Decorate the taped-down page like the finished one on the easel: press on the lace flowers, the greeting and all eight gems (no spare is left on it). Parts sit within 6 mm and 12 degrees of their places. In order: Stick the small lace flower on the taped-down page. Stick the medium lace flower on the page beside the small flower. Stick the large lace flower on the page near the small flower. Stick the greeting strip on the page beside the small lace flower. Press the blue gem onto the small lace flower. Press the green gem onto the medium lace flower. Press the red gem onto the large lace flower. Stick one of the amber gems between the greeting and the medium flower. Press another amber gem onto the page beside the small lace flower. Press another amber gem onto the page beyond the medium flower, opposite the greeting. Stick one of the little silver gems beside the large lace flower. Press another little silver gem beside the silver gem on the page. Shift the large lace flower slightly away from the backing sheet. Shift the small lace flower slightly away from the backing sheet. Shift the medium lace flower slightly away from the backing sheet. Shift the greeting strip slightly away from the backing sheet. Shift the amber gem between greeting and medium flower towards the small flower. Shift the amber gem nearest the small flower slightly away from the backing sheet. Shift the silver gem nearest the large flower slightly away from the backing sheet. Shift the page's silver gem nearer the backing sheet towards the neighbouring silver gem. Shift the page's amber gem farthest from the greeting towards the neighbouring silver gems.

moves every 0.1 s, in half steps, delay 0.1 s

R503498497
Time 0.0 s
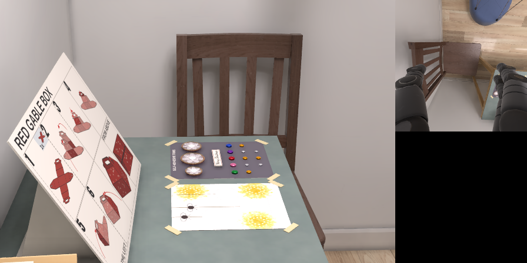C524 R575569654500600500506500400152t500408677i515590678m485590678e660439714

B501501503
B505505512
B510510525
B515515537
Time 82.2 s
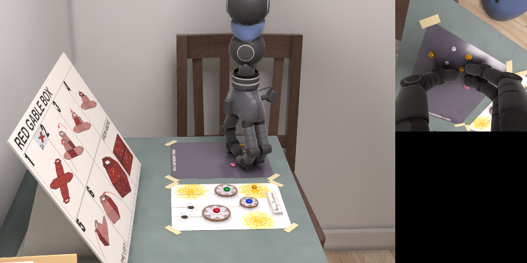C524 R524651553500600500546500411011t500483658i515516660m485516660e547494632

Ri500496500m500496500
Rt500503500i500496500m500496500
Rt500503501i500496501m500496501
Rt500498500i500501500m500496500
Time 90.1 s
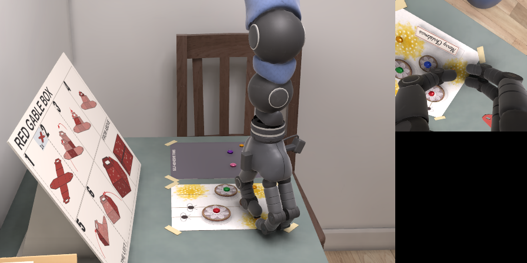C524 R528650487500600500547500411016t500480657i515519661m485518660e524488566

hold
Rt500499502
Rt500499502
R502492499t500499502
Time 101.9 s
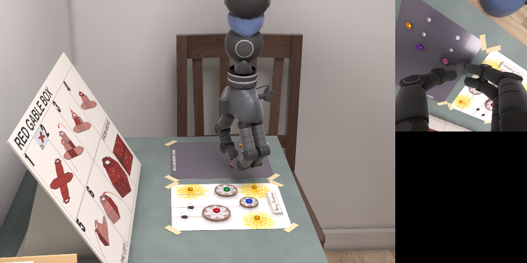C524 R522644536499600500550500413015t500480658i515518660m485518660e541496624

R547522537502494499500
R531518525
R515510510
R507502502
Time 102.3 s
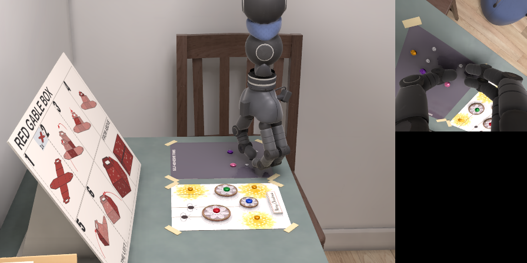C524 R532648544499600500554500416015t500480658i515518660m485518660e544500632

hold
hold
R502502499
R500508500
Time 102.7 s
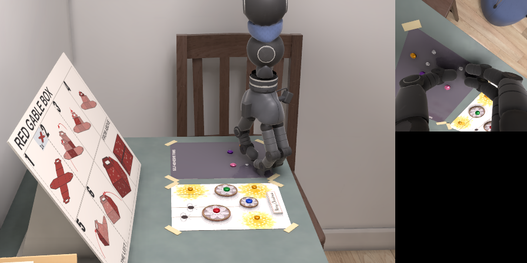C524 R532649545500600501554501416015t500480658i515518660m485518660e544501632

R500508500
R502506499
R502502499498498501500
hold
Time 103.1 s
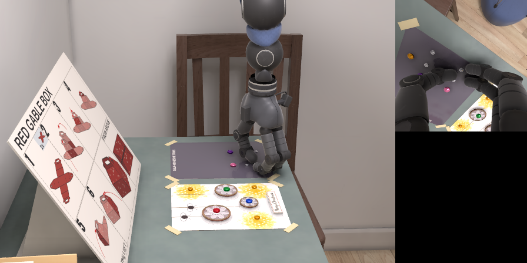C524 R532651545500600500554500416014t500480658i515518660m485517660e544502632

R502498499500500500500
hold
Rt500501501m500501501
hold
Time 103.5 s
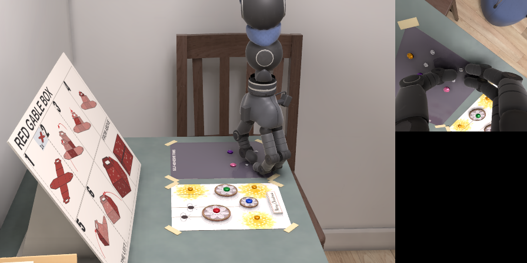C524 R532651545500600500554500416014t500480658i515518660m485517660e544503632

R502496499
R502496499
hold
R502500499
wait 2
Rt500504500i500496500m500496500
Rt500505500i500495500m500495500
Ri500495500m500495500
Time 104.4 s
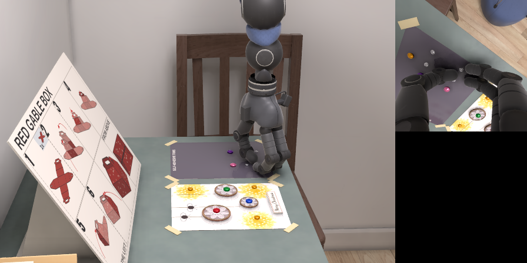C524 R532651545500600500554500416010t500483659i515516660m485516660e544503632

Rt500504500i500495500m500495500
Rt500503500i500495500m500495500
Rt500503500i500495500m500495500
Rt500504500i500499500m500496500
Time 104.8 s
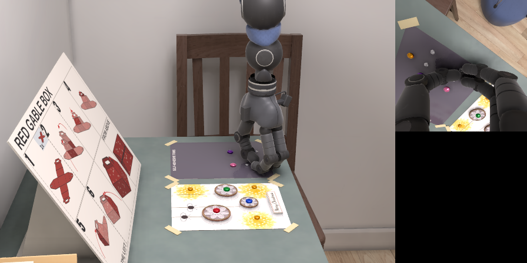C524 R532651545500600500554500416000t500488659i515511660m485510660e544503632

Rt500500499i500499499m500500499
Rt500502498i500497498m500500499
Rt500503497i500495497m500499498
Ri500496498
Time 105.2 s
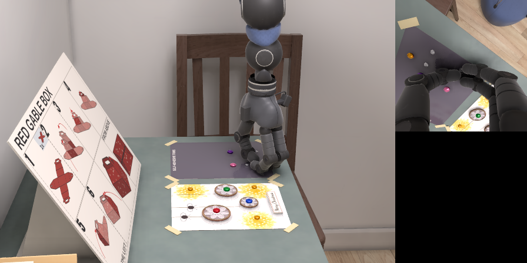C524 R532651545500600500554500416000t500488658i515511660m485508659e544503632

Rt500504498i500495498m500498499
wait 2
R502498499
R502496499
hold
R502494499m500500501
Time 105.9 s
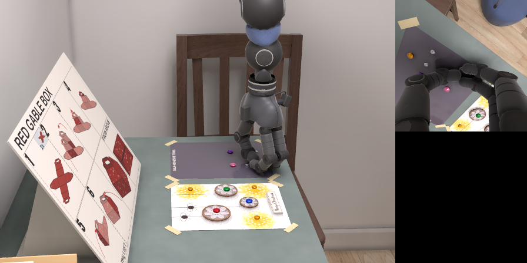C524 R532651545500600500554500416000t500488658i515511660m485506658e544503632

R502492499t500502499i500496498m500501501
R504492499t500501499
R504490499m500501501
R502486499
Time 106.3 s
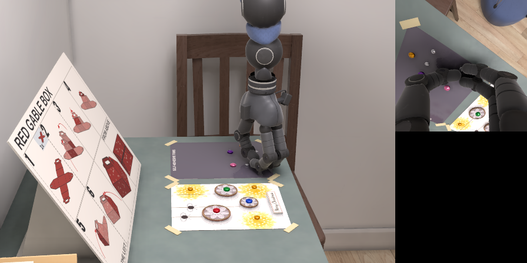C524 R532650545500600500554500416000t500488658i515511660m485507659e544502633

R502482501
R504480501
R504484499
hold
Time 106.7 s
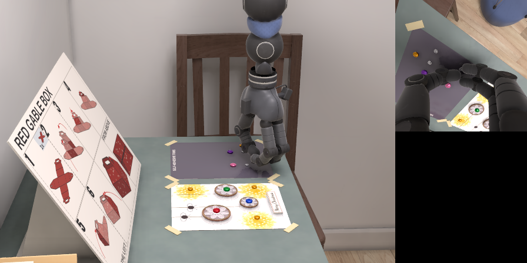C524 R532647545500600500554500416000t500488658i515511660m485507659e545500633

hold
hold
R487492483i500497499
R472484466
R459484453
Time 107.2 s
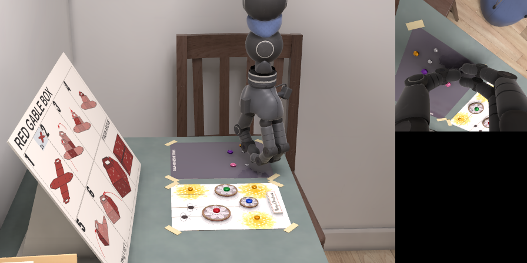C524 R531646543500600500554500416000t500488658i515511660m485507659e545499632

R450484443
R446486436
R443488432
R440492431
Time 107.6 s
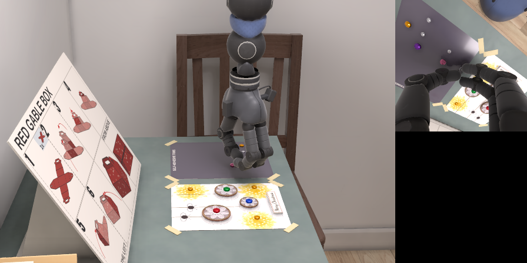C524 R520643532500600501554500416000t500488658i515511661m485507659e538494618

R440496431
R440500431t500501500m500501500
R440504431
R443510434
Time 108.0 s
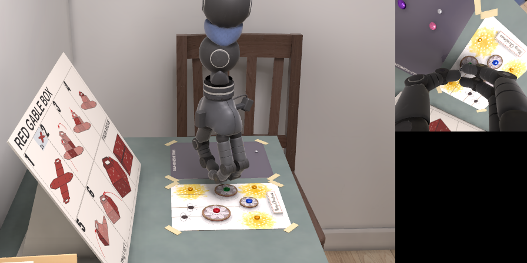C524 R506643517501600501554500416000t500488658i515511661m485507659e531489599

R449516439t500502499
R459518453
R473520470
R488514485
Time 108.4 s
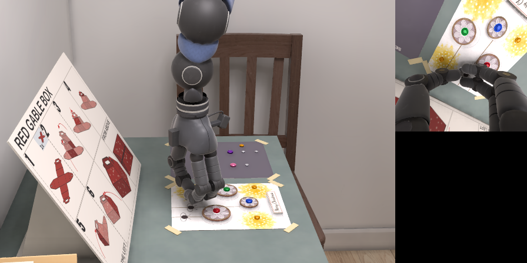C524 R495647504501600501554500416000t500488659i515510660m485508659e526490582

R497510495
R500504500
R502502501
hold
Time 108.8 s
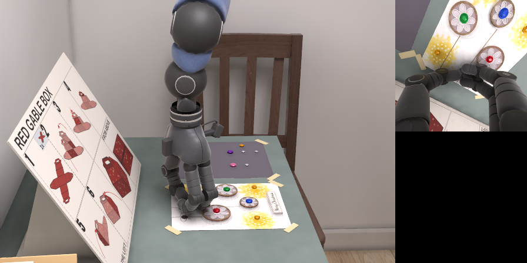C524 R492650502500600500554500416000t500488659i515510660m485508659e524492579

hold
hold
Rt500501499i500499499
Rt500499500i500501500
Rt500498500i500502500m500502500
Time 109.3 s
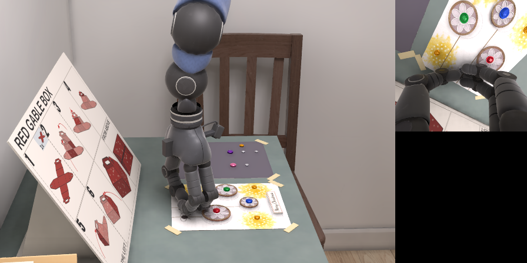C524 R493650502500600500554500416000t500488659i515510660m485508659e524492579

Rt500496500i500503500m500504500
Rt500494500i500507500m500509500
hold
Rm500506501
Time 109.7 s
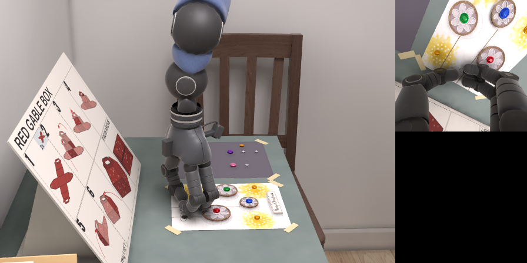C524 R493650502500600500554500416009t500483659i515515660m485514659e524492579

hold
hold
hold
R502492499
R502486499
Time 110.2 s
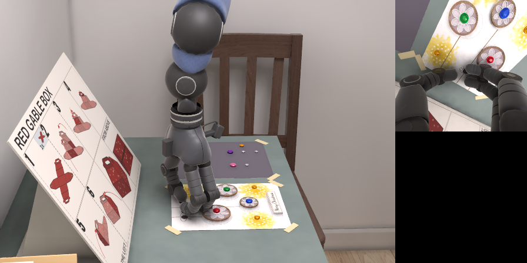C524 R493650502500600500554500416014t500481659i515518660m485518660e524492579

R493486506
R481492515
R481502515
R491512506
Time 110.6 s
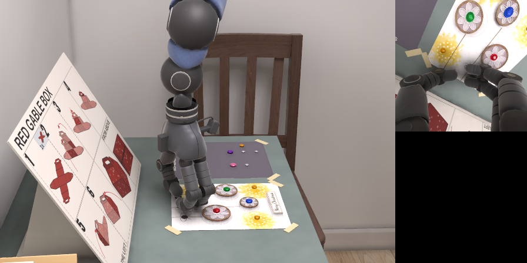C524 R490649504500600500554500416014t500481659i515518660m485518660e525491581

R500510500
hold
hold
R502502501
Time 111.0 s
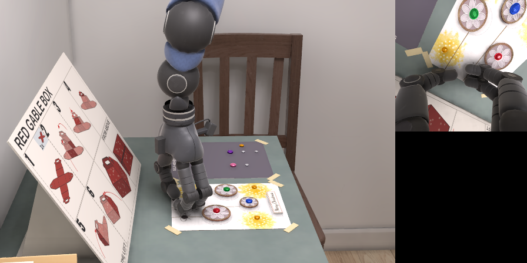C524 R489650504500600500554500416014t500481659i515517659m485518660e524492581

R502500501
R502490501i500502503
R506478507
R518470522
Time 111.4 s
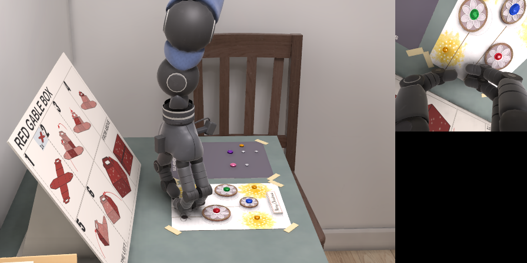C524 R489649505500600500554500416014t500481659i515518661m485518660e525492581

R534468541i500499499
R549474559
R557482574
R560488579
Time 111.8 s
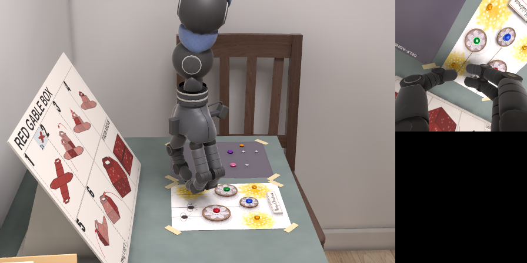C524 R497644515500600500554500416014t500481659i515518660m485518660e529489593

R558490580
R557492576
R557494574
R553496569
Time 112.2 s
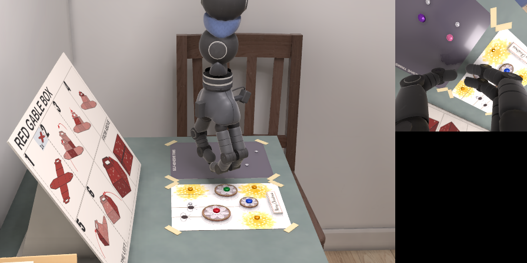C524 R509643531500600499554499416014t500481659i515518660m485518660e536493614

R550500563e534516565
R550504563e532478535
R551504567e535430505
R554506570e537420498
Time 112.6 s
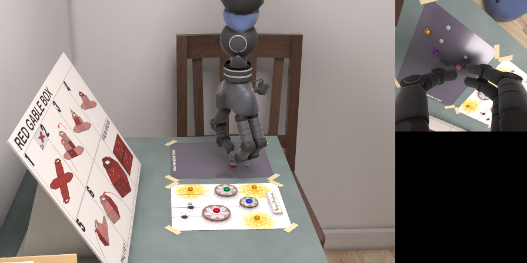C524 R520644545500600499554500416014t500481659i515518660m485518660e545494629

R554512570e536456517
R546516562e529488530
R531520546
R519516526
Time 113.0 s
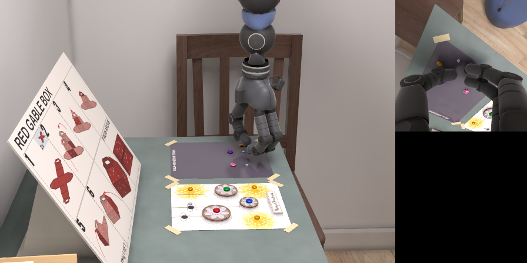C524 R530647559500600500554500416014t500481659i515518660m485518660e552483631

hold
hold
hold
hold
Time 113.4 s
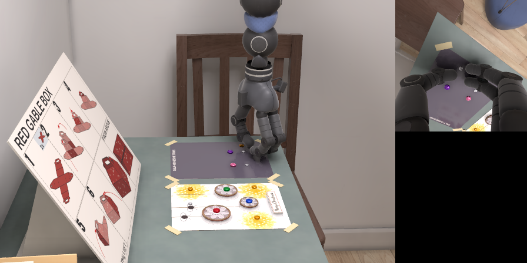C524 R531649561500600500554500416014t500481659i515518660m485518660e553483633

R500504500
R500510500
R500510500
R502504499
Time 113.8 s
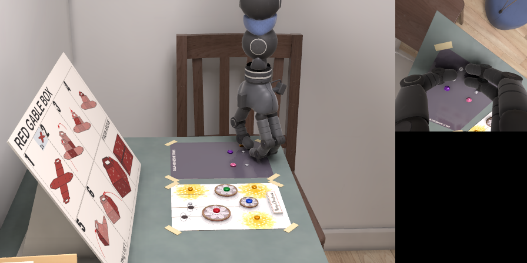C524 R531651561500600500554500416014t500481659i515518660m485518660e552485633

R502500499
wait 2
Rt500505500i500495500m500495500
hold
Ri500495500m500495500
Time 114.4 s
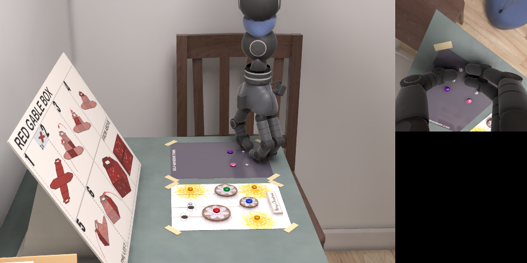C524 R531651561500600500554500416013t500482659i515517660m485517660e552485633

Rt500504500i500495500m500495500
Ri500495500m500495500
Rt500503500i500495500m500495500
Rt500504500i500499500m500496500
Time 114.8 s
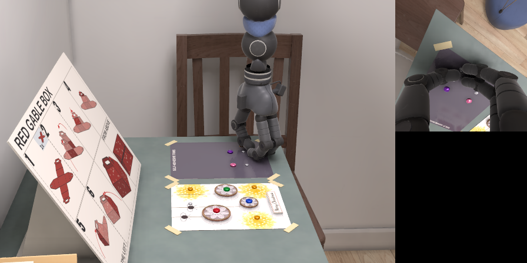C524 R531651561500600500554500416001t500487658i515511660m485511660e552485633

Rt500500499i500499499m500500499
Rt500502498i500497498m500500499
Rt500503497i500495497m500499498
Ri500496498
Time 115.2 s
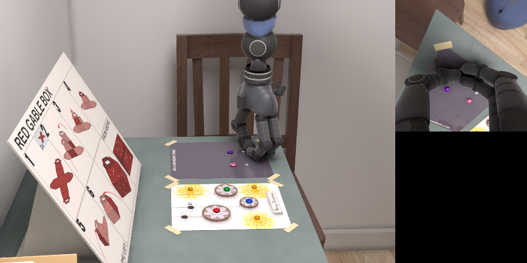C524 R531651561500600500554500416000t500488658i515511660m485508659e552486633

Rt500504498i500495498m500498499
hold
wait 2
R502496501
hold
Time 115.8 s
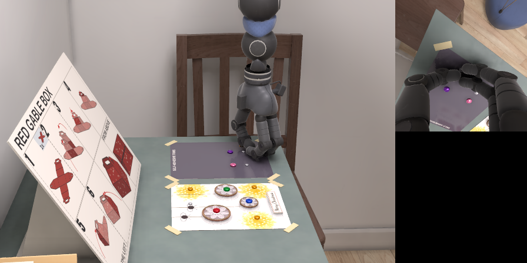C524 R531651561500600500554500416000t500488658i515511660m485506658e552486633

R502494499m500500501
R502492499t500502499m500499500
R504490499i500498500
R504488499t500502499
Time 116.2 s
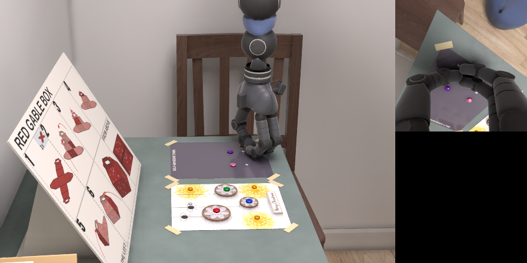C524 R531650561500600500554500416000t500491657i515506658m485506658e552485633

R502486499m500498500
R502482499
R502480499t500501500m500499500
R502486499t500499501i500501501m500501501
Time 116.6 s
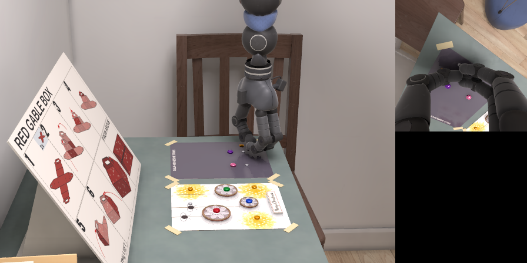C524 R531648561500600500554500416000t500492657i515506659m485505658e554483633

Rt500500501
hold
Rt500501500i500499500m500499500
R501496498t500502499i500498499
R486494487t500499500i500501500m500502500
R470494479t500493500i500508500m500508500
